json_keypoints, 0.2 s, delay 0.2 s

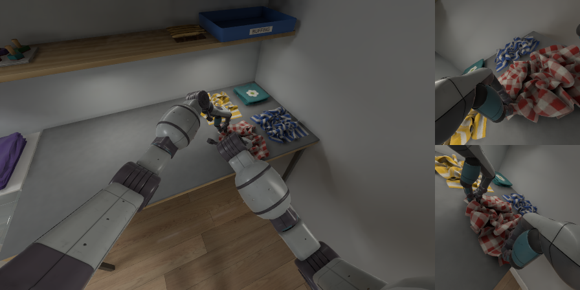R 643 -164 830, 3 -2 -100, 73 -68 4, 0, tips 21 47 151, 30 57 153, 6 53 150. L 855 -106 831, 0 -4 -100, -45 89 -4, 0, tips 21 -46 153, 30 -64 155, 7 -65 152. Base. Head -6 49. Camera 163 -8 1493, 66 -7 -75, -10 -100 0
{"right": {"points": [639.2, -161.0, 949.8, 635.7, -156.9, 829.5, 650.4, -170.5, 830.3], "thumb": [20.6, 46.5, 151.4], "index": [29.7, 57.0, 153.0], "middle": [6.4, 52.9, 150.4]}, "left": {"points": [854.0, -101.4, 951.0, 850.1, -97.1, 830.8, 859.1, -115.0, 831.5], "thumb": [21.5, -45.7, 153.0], "index": [29.8, -64.2, 155.4], "middle": [6.6, -64.7, 152.0]}, "base": [0.0, 0.0, 0.000], "head": [-0.099, 0.852]}

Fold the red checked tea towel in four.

{"right": {"points": [633.2, -154.6, 973.0, 629.9, -150.6, 852.7, 645.2, -163.4, 853.6], "thumb": [25.6, 78.6, 137.4], "index": [28.0, 35.8, 141.6], "middle": [7.2, 49.1, 147.2]}, "left": {"points": [852.5, -92.0, 975.3, 848.6, -87.9, 855.0, 858.2, -105.4, 855.8], "thumb": [26.1, -83.3, 135.8], "index": [28.2, -35.1, 141.3], "middle": [6.5, -57.6, 148.4]}, "base": [-0.1, 0.1, 0.000]}
